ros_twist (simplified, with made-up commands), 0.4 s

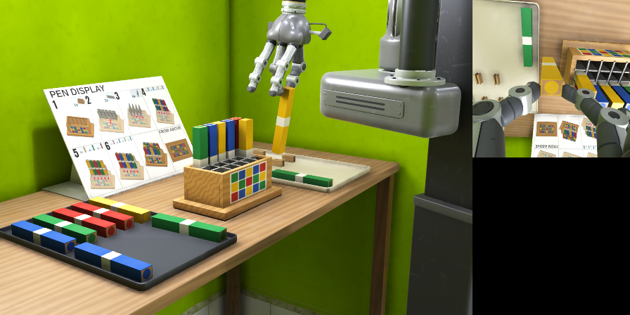R 471 -4 271, 7 6 -100, -38 93 3, 24, tips 0 -25 176, 30 105 171, 0 22 178, -30 106 171. Base. Camera -644 863 433, 82 -53 -24, -54 -84 0

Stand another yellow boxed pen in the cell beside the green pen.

twist: {linear: {x: -0.086, y: 0.212, z: 0.047}, angular: {x: -0.01, y: 0.02, z: -0.02}}
gripper: {position: 0.009}
thumb: {thumb_x: 0.000, thumb_y: 0.000, thumb_z: 0.000}
index: {index_x: 0.000, index_y: 0.000, index_z: 0.000}
middle: {middle_x: 0.000, middle_y: 0.000, middle_z: 0.000}
ring: {ring_x: 0.000, ring_y: 0.000, ring_z: 0.000}
cmd_vel: {linear: {x: 0.000, y: 0.000}, angular: {z: 0.000}}
